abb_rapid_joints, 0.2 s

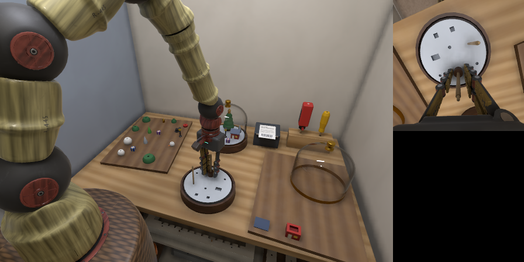R joints 29 19 35 101 0 25 -9, 463 -241 71, 0 0 -100, 36 93 0, 32. Torso joints 285. Base. Camera -164 -379 668, 81 24 -54, 27 -96 -3
MoveAbsJ [29.3,18.6,35.1,100.9,0.5,25.1,-8.7], vmax, fine, tool0;
g_MoveTo 31.7;
Set_torso [284.7];
Set_base [0.0,0.0,0.0];

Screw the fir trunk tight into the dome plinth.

MoveAbsJ [29.4,18.6,35.2,100.7,0.5,25.4,-38.8], vmax, fine, tool0;
